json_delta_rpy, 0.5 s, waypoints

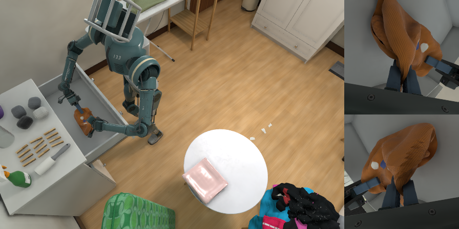R 443 -92 859, 4 72 -69, -17 -68 -72, 7. L 430 24 862, 10 -72 -68, 22 -66 72, 6. Base. Camera 435 843 2134, -33 -34 -88, -75 66 2

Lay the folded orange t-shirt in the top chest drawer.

{"right": {"position": {"x": -25.2, "y": 0.2, "z": -24.8}, "rotation": {"roll": -1.0, "pitch": -3.5, "yaw": 8.1}, "grip": 0.04}, "left": {"position": {"x": -26.9, "y": -0.4, "z": -26.3}, "rotation": {"roll": 1.5, "pitch": -3.4, "yaw": -6.2}, "grip": 0.04}, "base": {"forward": -0.1, "left": 0.0, "turn_left": 0.0}}
